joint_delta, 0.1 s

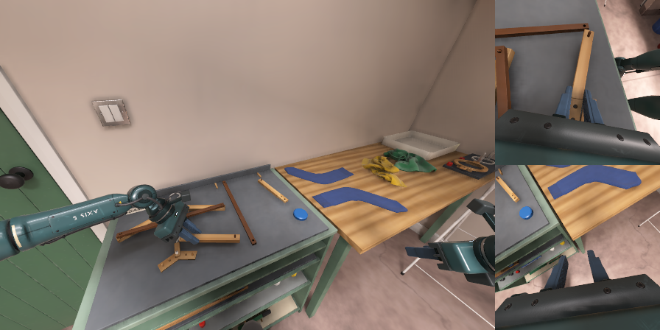R joints -18 43 39 134 -122 92 5, 361 -412 153, 57 5 -82, 8 -100 0, 38. L joints 67 58 -83 100 -76 58 -57, 453 178 62, 2 -57 -82, -100 -3 0, 21. Torso joints 385. Base. Camera 119 2 536, 85 2 -52, 2 -100 0

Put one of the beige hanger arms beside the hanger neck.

R501500499500500500500500 L499528470567479458535479 B500500500
